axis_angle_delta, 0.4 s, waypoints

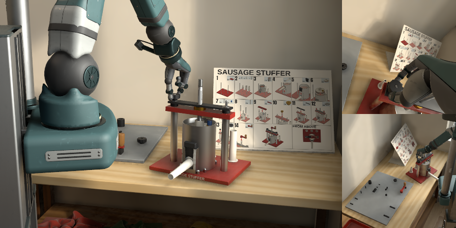R 364 363 1081, -9 14 -99, 82 57 0, 13, tips 13 26 124, 18 65 125, 7 44 65. Base. Camera 63 -1047 1391, 19 95 -25, 98 -20 1

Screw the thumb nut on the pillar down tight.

position: 0.1 -0.2 -0.1; rotation: 0.55 0.29 -0.78 18.9; gripper: 0.0; thumb: 1.0 3.2 -1.2; index: 0.2 -2.9 -1.3; middle: 0.0 0.1 -0.2
base: 0.0 0.0 0.0
